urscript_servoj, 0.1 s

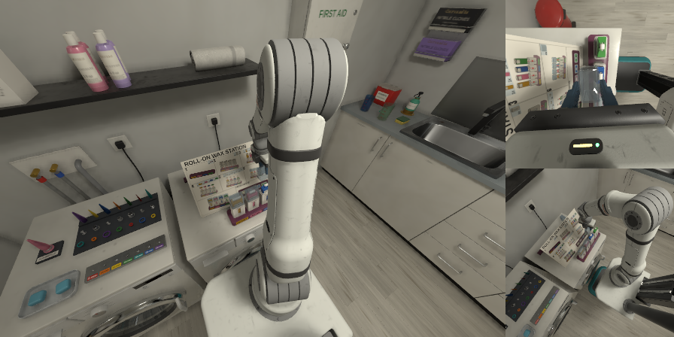R joints 21 12 124 -12 40 72, 446 -181 246, 3 -15 -99, -99 -10 -2, 37. Torso joints 604. Base. Camera -5 113 787, 62 -32 -71, -46 -89 0
servoj([0.3700, 0.2159, 2.1566, -0.2026, 0.6960, 1.2518])
rq_move(169)
set_torso([0.604])
set_base([0.000, 0.000, 0.0000])

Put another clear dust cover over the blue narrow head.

servoj([0.3837, 0.2101, 2.2387, -0.2382, 0.6389, 1.3429])
rq_move(255)
